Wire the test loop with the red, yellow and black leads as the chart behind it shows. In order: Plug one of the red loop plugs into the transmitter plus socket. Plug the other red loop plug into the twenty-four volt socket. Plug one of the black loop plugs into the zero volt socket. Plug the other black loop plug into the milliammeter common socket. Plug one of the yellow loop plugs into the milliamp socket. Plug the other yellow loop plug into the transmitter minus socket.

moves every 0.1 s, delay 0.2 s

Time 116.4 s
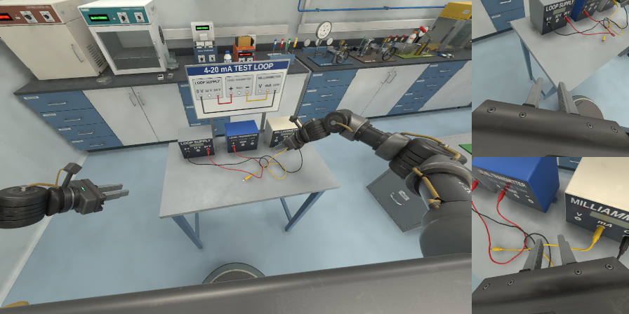C549 R549642388449579534562507578030e618579313 L400624319541571557582500442030e338558229 E495549

R483501487501481502500
R484501486501481503500
R484501486501481503500
R484500487501481503500
R484500486501481503500
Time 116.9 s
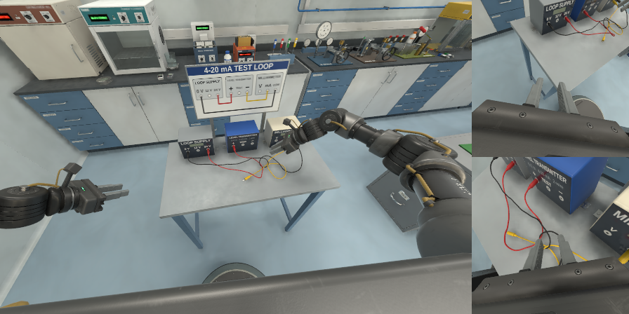C549 R541643381437576516533507594030e614578316 L400624319541571557582500442030e338558229 E495549

R485500486501481503500
R486501486501481502500
R485501486501481502500
R485501486501481502500
R485501486501481503500
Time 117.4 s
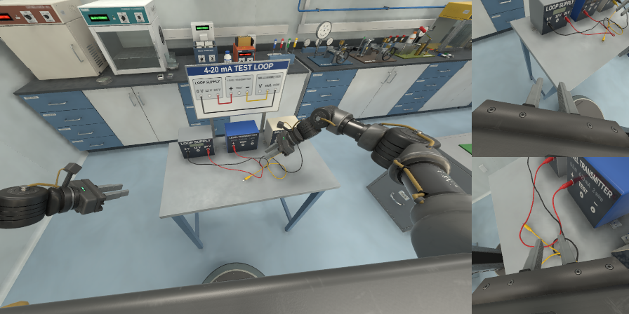C549 R533643374431573495499506600030e605575322 L400624319541571558582500442030e338558229 E495549

R486500486501481503500
R486501486501480503500e471486514
R486501487501481502500e469484516
R487501487501482502500e470486513
R486503486501482502500e469487511
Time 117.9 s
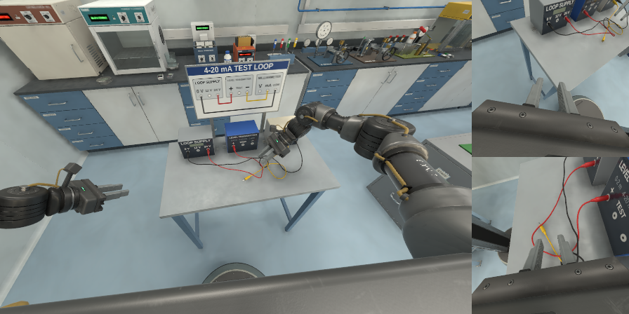C549 R526643367433569473465503594030e591570330 L400624319541571557582500442030e337558229 E495549

R488511487501485502500e473494508
R488519488500488501500e474500505
R491522491500494501500e485507502
R494518495e493507500
R498511497500500500500e499504500
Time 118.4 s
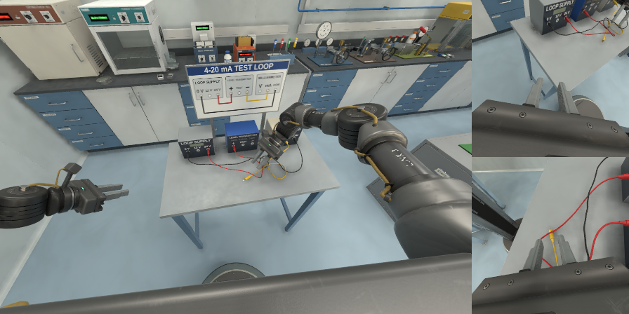C549 R519649361440568457442501582030e578568333 L400624319541571557582500442030e338558229 E495549

hold
hold
hold
hold
R500508501
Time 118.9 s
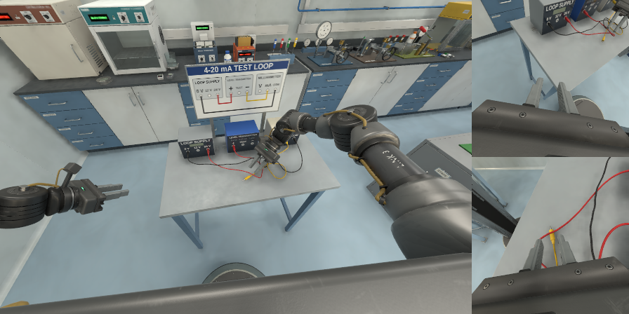C549 R518652360440568457442500581030e578569333 L400624319541571558582500442030e338558229 E495549

R499516500
R496521498
R493519496501500500500
R490514494
R489509491
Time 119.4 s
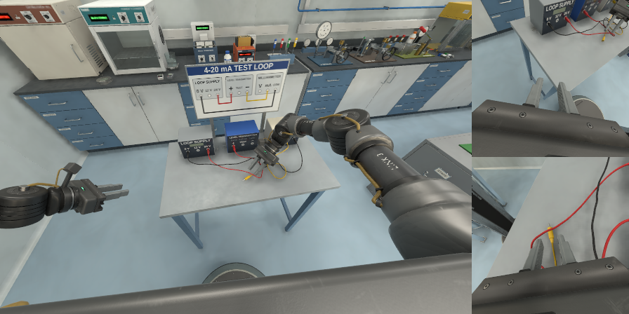C549 R517659359440568457442500581030e574574333 L400624319541571557582500442030e337558229 E495549

R489505491
R491504493
R494503496
R497501498
hold
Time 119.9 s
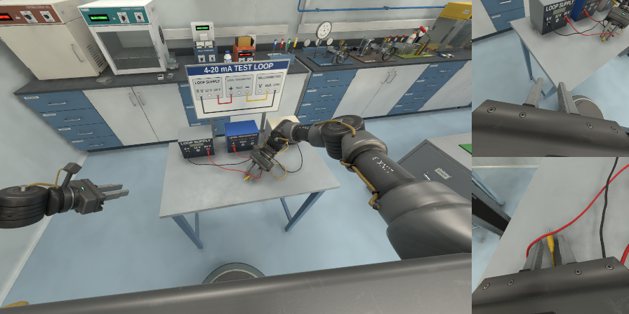C549 R512663356440568457442500581030e574576332 L400624319541571558582500442030e338558229 E495549

R499500499500500500470
R500500500
hold
hold
hold
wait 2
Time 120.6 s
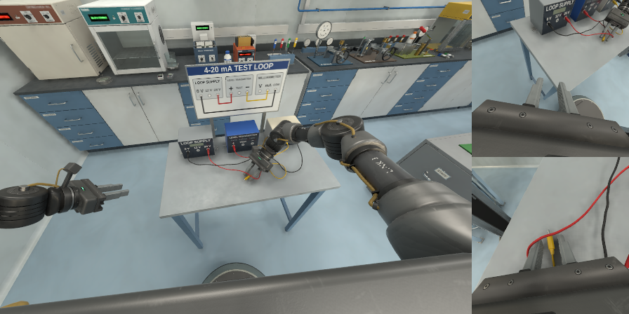C549 R512663355441568457442500581023e574576332 L400624319541571558582500442030e338558229 E495549

hold
hold
hold
R508498505
R515497511
R521495516
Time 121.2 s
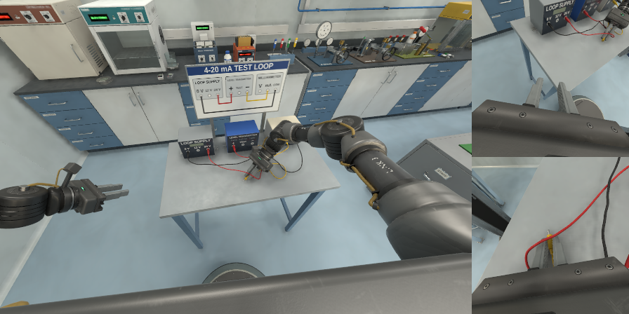C549 R513662356441568457442500581011e574576332 L400624319541571558582500442030e338558229 E495549

R522492516 L500500500
R518481514500504500500
R512472511499509500500
R506475508498514501500
R502485506498517501500
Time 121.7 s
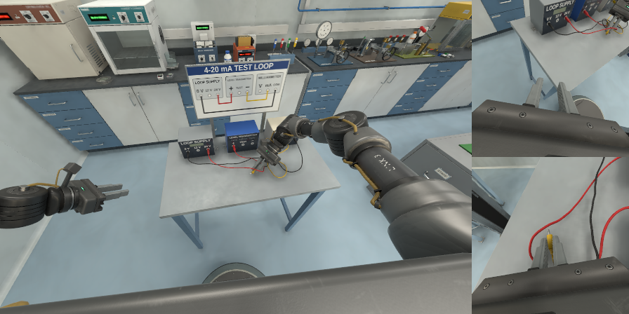C549 R522655363438568461447500585011e579571332 L400624319541571557582500442030e338558229 E495549

R500493507498519501500
R499496508498520501500
R499499507498520501500
R499498507498520501500
R499498507498520501500
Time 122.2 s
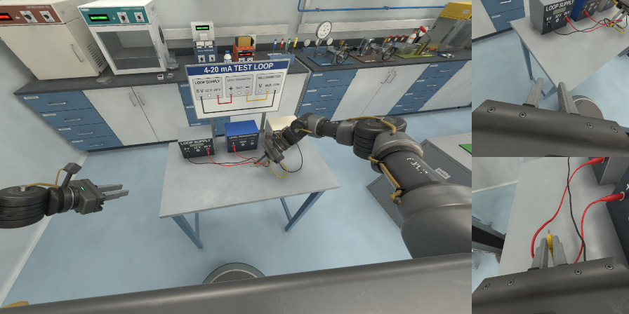C549 R522651367427566480477503597011e597574327 L400624319541571557582500442030e338558229 E495549

R499498507498520501500
R499499507498519501500
R500499507498519501500
R500499507498519502500
R500499507498520502500
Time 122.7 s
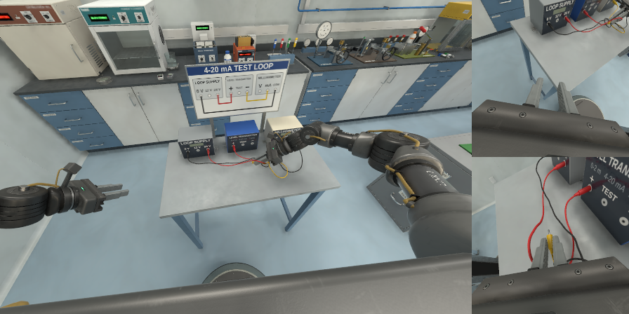C549 R521650371424565504511507599011e608580319 L400624319541571557582500442030e338558229 E495549

R500499507498520501500
R501499507498519500500
R501499507498519501500
R501499507498520501500e507506492
R501499506498520501500e505505494
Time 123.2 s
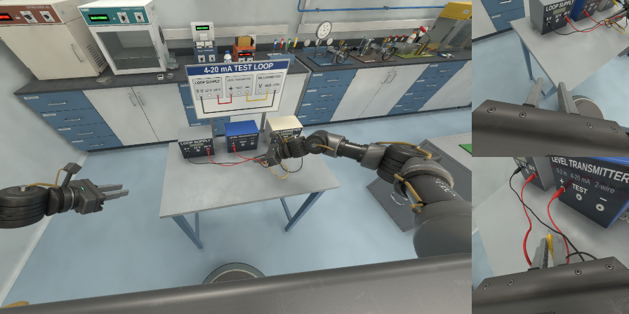C549 R521650374428564528544511589011e614585313 L400624319541571557582500442030e338558229 E495549

R501498506498519501500
R501499506498519501500
R502500507498520501500
R502499507498520501500
R502500505498519500500
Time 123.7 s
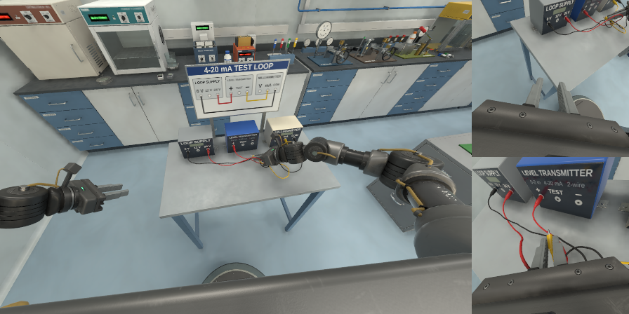C549 R522649378440564548572515568011e615589311 L400624319541571557582500442030e338558229 E495549

R502499506498519500500
R502499506498520501500
R503499505498519501500
R502500505498519501500
R502501508498517500500
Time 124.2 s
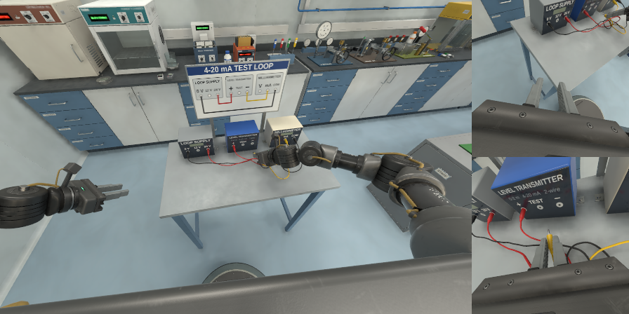C549 R523649381459566563590519539011e611593311 L400624319541571557582500442030e338558229 E495549

R500502510498514500500
R500504512499510500500
R499505512499507500500
R500504508500504500500
hold
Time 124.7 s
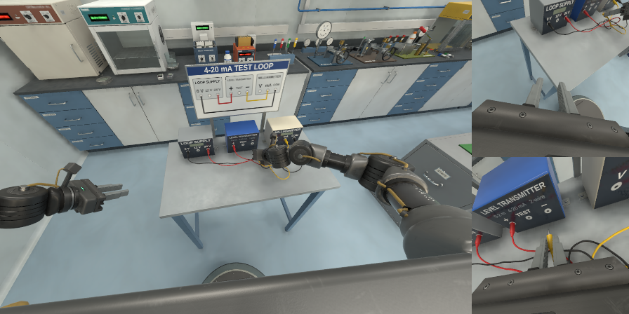C549 R524650386473567569596520518011e604595314 L400624319541571557582500442030e338558229 E495549

hold
hold
R500500500
hold
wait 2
R499499508500501500500
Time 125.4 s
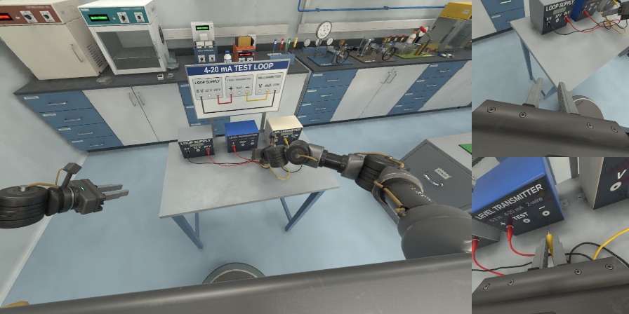C549 R524651387474567570597520517011e604596314 L400624319541571557582500442030e338558229 E495549

R498499516
R496498521499502500500
R496499519
R497500515500501500500
R499500511
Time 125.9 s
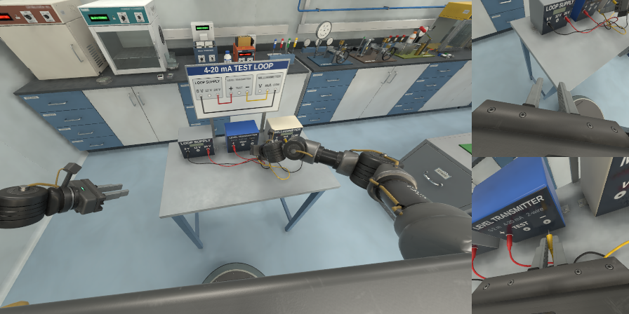C549 R523650394476568570597520514011e599595317 L400624319541571557582500442030e338558229 E495549

R499499509
R499499508
hold
R499500504
hold
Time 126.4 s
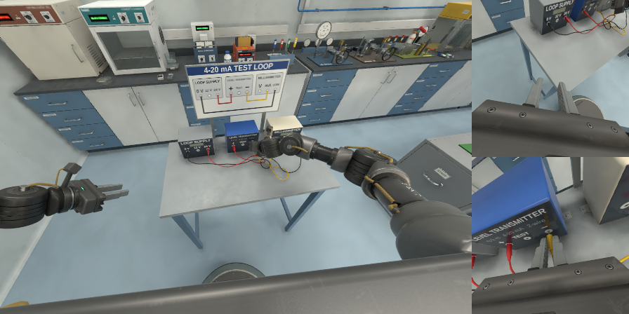C549 R522650398476568570597520514011e596594319 L400624319541571558582500442030e337558230 E495549

hold
R500500501
R500500503
R499500507
R498500511
R497501514
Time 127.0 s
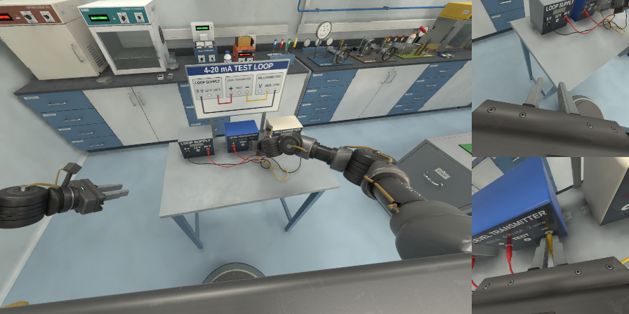C548 R522650399476568570597520514011e596594319 L400624319541571558582500442030e337558230 E495549

R497501515
hold
hold
hold
R499500505
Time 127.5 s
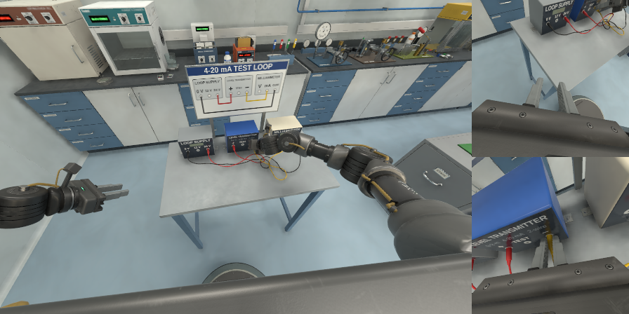C548 R521651401476568569597519515011e594594321 L400624319541571558582500442030e337558231 E495549

R500500500
R500500499
R500500499
hold
hold
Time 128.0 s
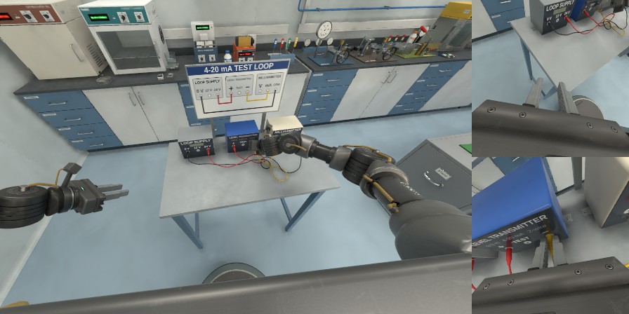C549 R522650400476568570597520514011e595594319 L400624319541571557582500442030e337558229 E495549

hold
R500500499500500500519
hold
hold
hold
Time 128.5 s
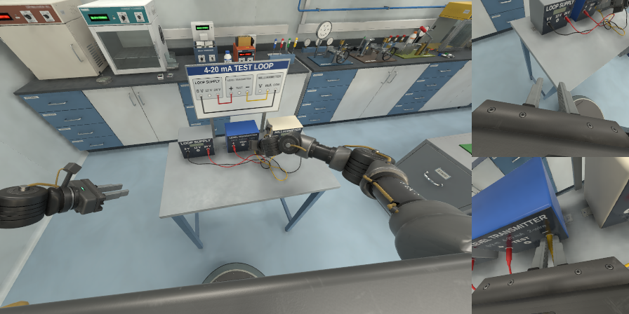C549 R522651400476567570597520514014e595594319 L400624319541571557582500442030e338558229 E495549

hold
hold
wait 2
R502492494
R504485487
R506477479
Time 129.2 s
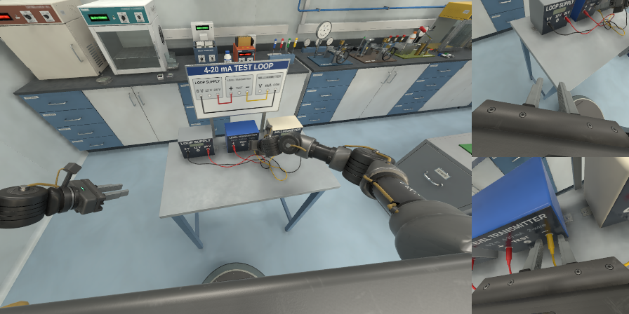C549 R522650400476567570597520514030e596594319 L400624319541571557582500442030e338558229 E495549

R507473473
R509469468500499499500
R509469464500498497500e516484499
R508468462500498497500e512481502
R508468462500499497500
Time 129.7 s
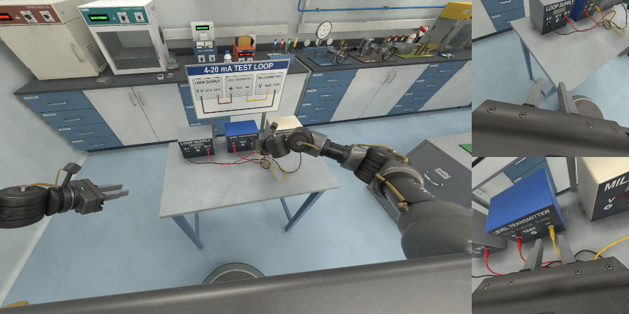C549 R525638387476567570597519515030e605589317 L400624319541571557582500442030e337558229 E495549

R508471465500499497500e501475510
R507474469500499497500e497466514
R506480477e497462514
R504486484499500498500e496466512
R503494491e498479508
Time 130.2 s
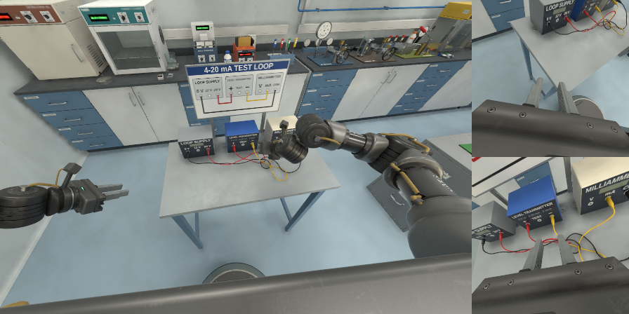C549 R529623369477568570597514518030e607575321 L400624319541571557582500442030e338558229 E495549

hold
hold
hold
R500500500
hold
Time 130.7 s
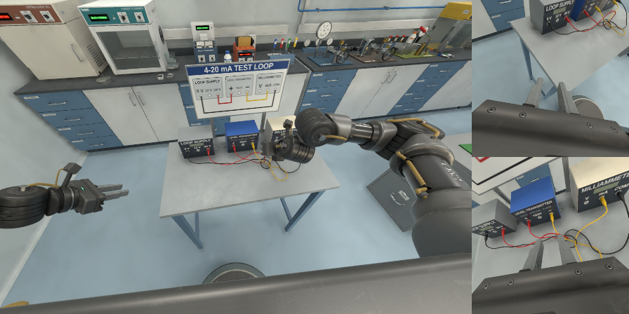C549 R530620366478569569598513518030e606570323 L400624319541571557582500442030e338558229 E495549

hold
hold
hold
hold
hold
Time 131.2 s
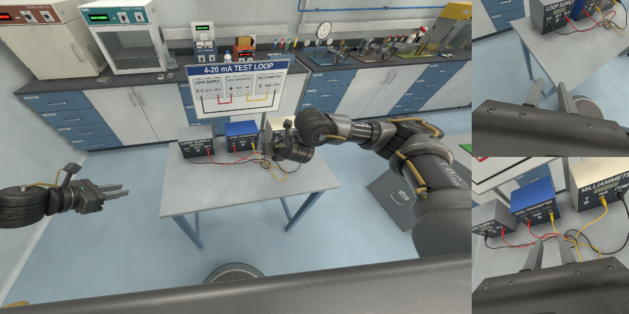C549 R530620366478569569598513518030e606570323 L400624319541571558582500442030e338558229 E495549

hold
hold
hold
hold
hold
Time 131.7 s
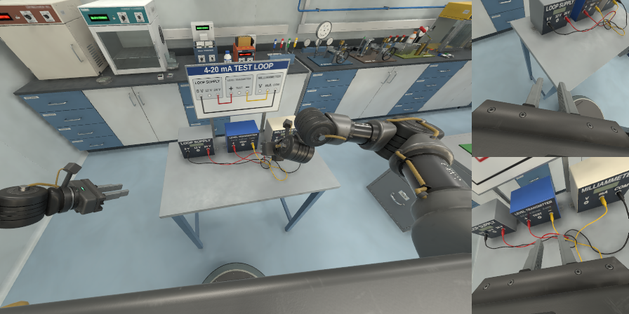C549 R530620366478569569598513518030e606570323 L400624319541571557582500442030e338558229 E495549

done
